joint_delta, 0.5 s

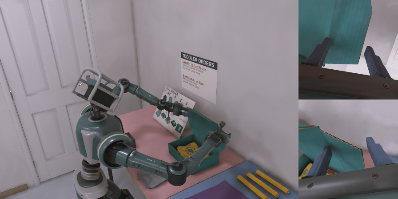R joints 78 55 -76 80 -74 24 -25, 687 -258 239, 78 53 -33, 56 -83 0, 68. L joints 114 27 -132 88 1 -16 -59, 679 72 235, 80 -49 -34, 52 86 -1, 67. Torso joints 359. Base. Camera -196 -1232 1055, 37 84 -41, 90 -43 -8

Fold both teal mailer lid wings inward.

R498499500499500498499485 L496500504498495504499486 B500500500
